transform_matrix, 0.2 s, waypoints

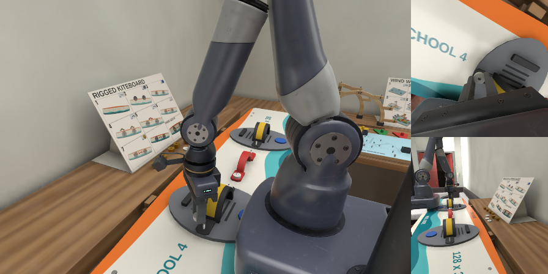R 279 70 70, 0 -1 -100, 68 -73 1, 23. Base. Camera 83 482 477, 37 -83 -42, -91 -42 3
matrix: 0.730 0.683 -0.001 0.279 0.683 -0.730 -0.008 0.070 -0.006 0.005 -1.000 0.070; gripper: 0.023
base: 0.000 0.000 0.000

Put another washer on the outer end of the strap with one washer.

matrix: 0.732 0.681 0.000 0.279 0.681 -0.732 -0.006 0.071 -0.004 0.004 -1.000 0.068; gripper: 0.001
base: 0.000 0.001 0.000
